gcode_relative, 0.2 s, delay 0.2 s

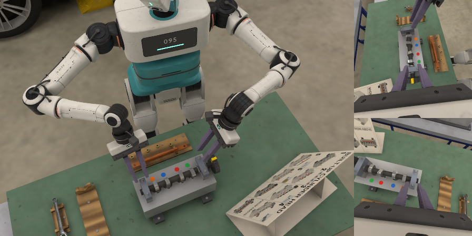R 516 -216 180, 47 10 -88, 23 -97 1, 30. L 510 17 222, 7 -46 -88, -99 -14 0, 33. Base. Camera 1039 -197 1342, -52 12 -84, 26 96 -2

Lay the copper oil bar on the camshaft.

T1 G91 G1 X-13.6 Y-13.7 Z-3.9 A-1.7 B4.0 C13.0 S21.6
T2 G91 G1 X-29.8 Y-25.6 Z-31.7
